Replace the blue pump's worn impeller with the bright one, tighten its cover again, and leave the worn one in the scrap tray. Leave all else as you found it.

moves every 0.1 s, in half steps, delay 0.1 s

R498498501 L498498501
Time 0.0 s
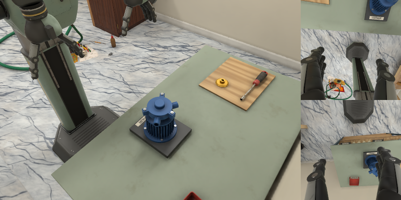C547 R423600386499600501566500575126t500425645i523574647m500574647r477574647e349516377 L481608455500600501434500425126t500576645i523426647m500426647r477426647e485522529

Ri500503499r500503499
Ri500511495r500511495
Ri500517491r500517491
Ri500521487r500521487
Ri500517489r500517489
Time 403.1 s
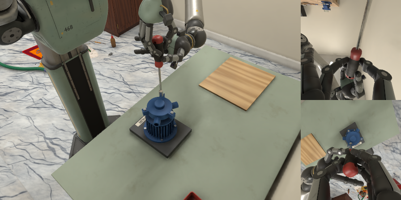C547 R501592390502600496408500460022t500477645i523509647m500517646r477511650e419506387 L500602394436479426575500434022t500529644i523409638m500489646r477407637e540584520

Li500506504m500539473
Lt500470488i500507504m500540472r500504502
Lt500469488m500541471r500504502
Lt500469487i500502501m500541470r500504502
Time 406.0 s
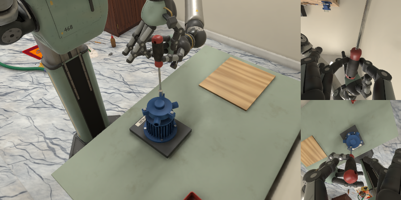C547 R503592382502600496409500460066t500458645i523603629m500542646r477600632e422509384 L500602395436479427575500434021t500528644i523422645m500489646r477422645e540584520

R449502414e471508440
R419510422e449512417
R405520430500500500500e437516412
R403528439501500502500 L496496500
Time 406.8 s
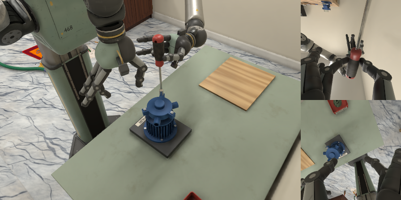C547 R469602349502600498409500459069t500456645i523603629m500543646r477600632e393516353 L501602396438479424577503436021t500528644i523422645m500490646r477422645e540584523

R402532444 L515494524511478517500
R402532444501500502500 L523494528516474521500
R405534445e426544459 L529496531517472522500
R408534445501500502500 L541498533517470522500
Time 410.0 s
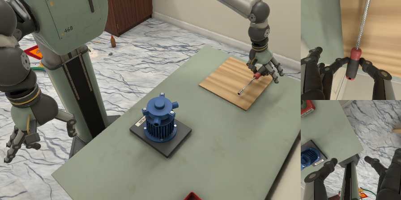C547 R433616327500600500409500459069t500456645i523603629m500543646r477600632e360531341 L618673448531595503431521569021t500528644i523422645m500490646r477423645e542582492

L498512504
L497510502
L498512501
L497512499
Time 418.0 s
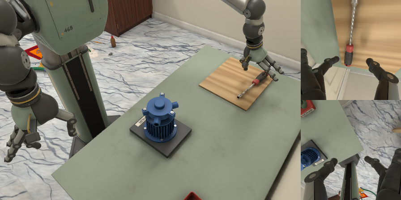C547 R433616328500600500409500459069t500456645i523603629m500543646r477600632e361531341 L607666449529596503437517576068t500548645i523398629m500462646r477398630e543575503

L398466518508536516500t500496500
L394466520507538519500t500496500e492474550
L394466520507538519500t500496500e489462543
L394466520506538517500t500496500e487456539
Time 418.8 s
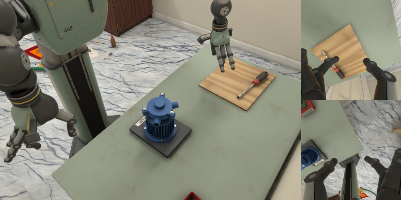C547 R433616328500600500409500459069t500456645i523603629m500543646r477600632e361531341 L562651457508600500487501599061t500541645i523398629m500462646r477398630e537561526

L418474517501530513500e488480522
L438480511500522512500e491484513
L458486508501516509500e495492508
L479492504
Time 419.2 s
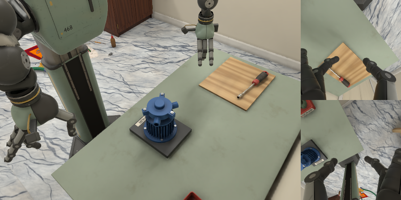C547 R433616328500600500409500459069t500456645i523603629m500543646r477600632e361531341 L548646460501600500505500600060t500540645i523398629m500462646r477398630e535559530

hold
hold
hold
hold
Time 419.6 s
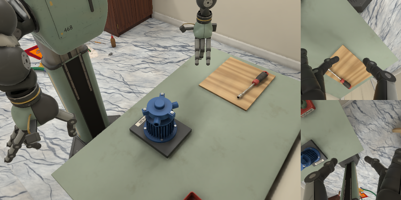C547 R433616328500600500409500459069t500456645i523603629m500543646r477600632e361531341 L547646460500600500505500600060t500540645i523398629m500462646r477398630e535558530

hold
hold
hold
hold
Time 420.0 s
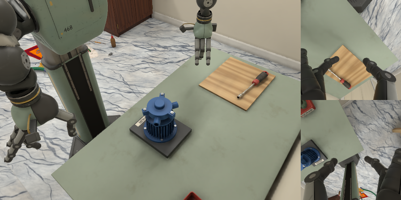C547 R433616328500600500409500459069t500456645i523603629m500543646r477600632e361531341 L547646460500600500505500600060t500540645i523398629m500462646r477398630e535558530

hold
hold
hold
hold
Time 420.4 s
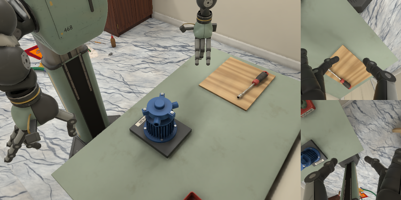C547 R433616328500600500409500459069t500456645i523603629m500543646r477600632e361531341 L547646460500600500505500600060t500540645i523398629m500462646r477398630e535558530

done
